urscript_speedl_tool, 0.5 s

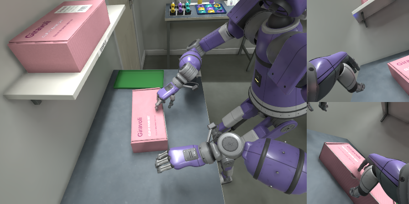R 11 653 572, -19 98 -8, -90 -21 -39, 39, tips 16 10 124, 15 84 125, 6 44 68, -10 42 61. L 11 570 245, -47 88 9, 87 45 22, 42, tips 15 -18 124, 21 -75 125, 4 -75 125, -12 -76 122. Base. Camera 1552, -5 73 68, 100 6 0

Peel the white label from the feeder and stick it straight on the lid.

speedl(in_tool([-0.002, 0.020, -0.068, -0.02, 0.00, 0.00]), a=5) # right
rq_move(151) # right
set_thumb([0.000, 0.000, 0.000]) # right
set_index([0.000, 0.000, 0.000]) # right
set_middle([0.000, -0.001, 0.010]) # right
set_ring([0.000, -0.001, 0.008]) # right
speedl(in_tool([0.011, -0.036, -0.061, 0.04, -0.01, 0.01]), a=5) # left
rq_move(144) # left
set_thumb([0.000, 0.000, 0.000]) # left
set_index([0.000, 0.000, 0.000]) # left
set_middle([0.000, 0.000, 0.000]) # left
set_ring([0.000, 0.000, 0.000]) # left
set_base([0.000, 0.000, 0.000])
